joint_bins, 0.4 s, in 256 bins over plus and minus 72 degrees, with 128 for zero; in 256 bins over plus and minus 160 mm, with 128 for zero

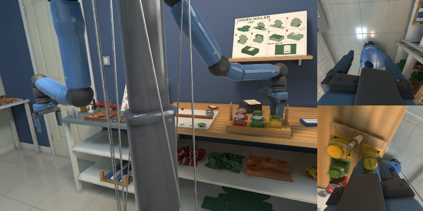R joints 100 25 62 -1 -87 6, -10 -712 906, -1 0 -100, -96 28 1, 46. L joints 31 -7 111 0 -104 0, 345 375 946, 0 0 -100, 52 -86 0, 94. Torso joints 830. Base. Camera -803 215 1284, 91 -33 -26, -36 -93 -7

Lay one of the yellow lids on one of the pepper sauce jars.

128 128 128 128 128 128 165 128 128 128 128 128 128 255 128 128 128 128
